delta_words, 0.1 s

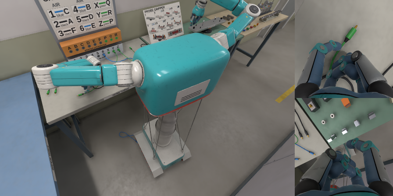R 347 479 1101, -15 98 14, 71 20 -67, 0, tips 0 18 96, 15 0 123, 0 -16 68, -15 0 123. L -409 721 643, -44 87 -22, -79 -49 -37, 0, tips 0 -17 96, 15 0 123, 0 16 69, -15 0 123. Base. Camera 1597, 1 78 62, 100 -1 0

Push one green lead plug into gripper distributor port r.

R right 0t500506489i500500500m500500508r500500500 L left 2 down 1 near 1 tipaway 0t500493489i500500500m500500507r499500499 B500500500
